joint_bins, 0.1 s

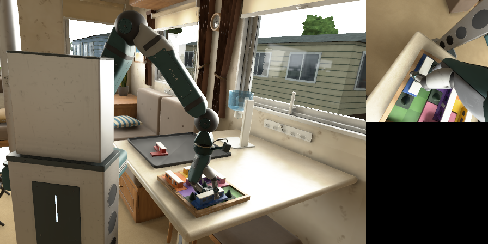R joints 96 17 125 38 149, 21 -420 41, 25 -55 -80, -34 72 -60, 0, tips 60 46 114, 21 42 116, 5 43 114. Torso joints 474. Base. Camera -710 -370 449, 97 8 -25, 10 -99 7

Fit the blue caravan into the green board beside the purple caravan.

128 129 128 127 128 0 128 128 128 128 128 128 128 128 128 128 128 128 128
